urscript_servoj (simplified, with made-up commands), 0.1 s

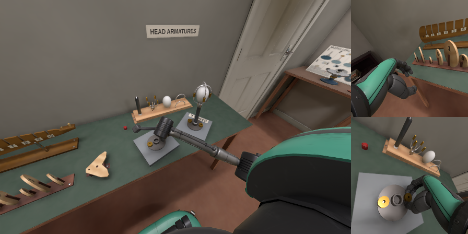R joints 24 32 -38 115 2 -91 64, 480 -167 40, 0 -1 -100, 92 -40 0, 19, tips 10 29 124, 24 62 125, 7 63 125, -10 42 56, -22 41 51. L joints 95 138 -119 123 -162 17 -95, 280 577 101, 40 -3 -92, -67 -69 -27, 35, tips 15 -22 124, 24 -72 125, 6 -72 126, -10 -40 66, -22 -39 60. Torso joints 251. Base. Head -27 38. Camera 128 -39 547, 62 -36 -69, -45 -89 5
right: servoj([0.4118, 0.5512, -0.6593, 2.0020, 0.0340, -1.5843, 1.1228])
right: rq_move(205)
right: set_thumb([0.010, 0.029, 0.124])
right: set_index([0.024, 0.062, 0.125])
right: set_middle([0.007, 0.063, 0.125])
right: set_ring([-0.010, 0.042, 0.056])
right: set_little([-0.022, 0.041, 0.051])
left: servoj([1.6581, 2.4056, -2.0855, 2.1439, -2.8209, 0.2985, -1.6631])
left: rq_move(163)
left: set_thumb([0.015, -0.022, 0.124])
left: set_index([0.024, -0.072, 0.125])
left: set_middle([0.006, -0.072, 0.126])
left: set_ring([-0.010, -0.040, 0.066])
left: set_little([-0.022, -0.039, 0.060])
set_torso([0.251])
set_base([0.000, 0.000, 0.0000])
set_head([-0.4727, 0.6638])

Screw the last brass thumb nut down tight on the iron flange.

right: servoj([0.3995, 0.6140, -0.6490, 2.0258, 0.1169, -1.4819, 1.0166])
right: rq_move(200)
right: set_thumb([0.011, 0.028, 0.124])
right: set_index([0.024, 0.064, 0.125])
right: set_middle([0.007, 0.065, 0.125])
right: set_ring([-0.010, 0.041, 0.056])
right: set_little([-0.021, 0.041, 0.052])
left: servoj([1.6582, 2.4060, -2.0853, 2.1451, -2.8212, 0.2995, -1.6631])
left: set_little([-0.021, -0.039, 0.059])
set_base([0.000, 0.000, 0.0001])
